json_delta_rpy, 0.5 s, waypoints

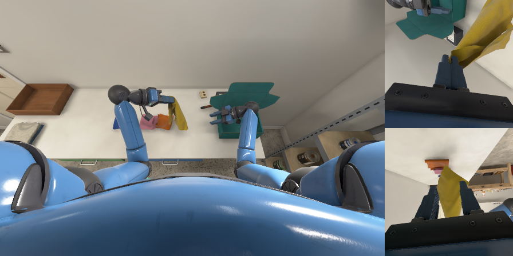R 499 -122 198, 5 82 -57, -100 0 -9, 40. L 499 105 375, 37 -73 -58, 22 67 -70, 5. Base. Head 0 63. Camera 93 0 872, 46 0 -89, 0 -100 0

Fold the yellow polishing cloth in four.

{"right": {"position": {"x": 0.1, "y": 0.1, "z": -0.1}}, "left": {"position": {"x": 0.7, "y": -1.4, "z": -2.9}, "rotation": {"roll": -14.7, "pitch": 27.4, "yaw": 12.4}, "grip": 0.00}, "base": {"forward": -0.1, "left": -0.2, "turn_left": 0.0}}
